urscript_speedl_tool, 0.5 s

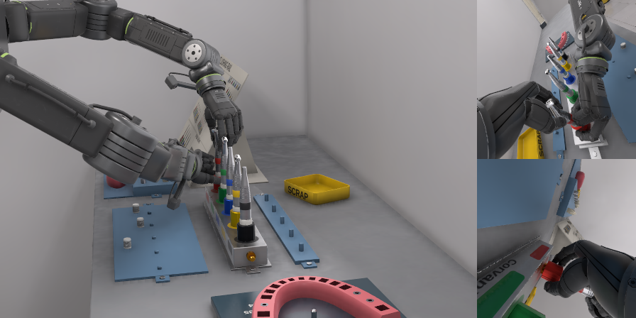R -53 457 1611, 82 42 40, -44 0 90, 28, tips 12 19 105, 20 61 105, 5 58 106, -8 34 48, -18 35 43. L -53 379 1611, -1 100 1, -50 -1 87, 10, tips 12 -28 104, 18 -52 105, 3 -49 105, -11 -45 102, -23 -47 92. Base. Camera 514, -1 25 97, 100 3 0

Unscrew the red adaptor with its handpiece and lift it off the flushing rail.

speedl(in_tool([0.003, 0.001, -0.002, 0.39, 0.04, 0.19]), a=5) # right
rq_move(126) # right
set_thumb([0.002, -0.014, 0.000]) # right
set_index([0.000, 0.008, -0.001]) # right
set_middle([0.000, 0.015, -0.001]) # right
set_ring([0.000, 0.000, 0.009]) # right
set_little([-0.001, -0.001, 0.006]) # right
speedl(in_tool([0.001, 0.000, 0.002, 0.00, 0.00, -1.55]), a=5) # left
rq_move(255) # left
set_thumb([0.003, -0.017, -0.009]) # left
set_index([-0.002, 0.013, -0.004]) # left
set_middle([0.002, 0.009, -0.004]) # left
set_ring([0.000, 0.000, 0.000]) # left
set_little([0.000, 0.000, 0.000]) # left
set_base([0.000, 0.000, 0.000])
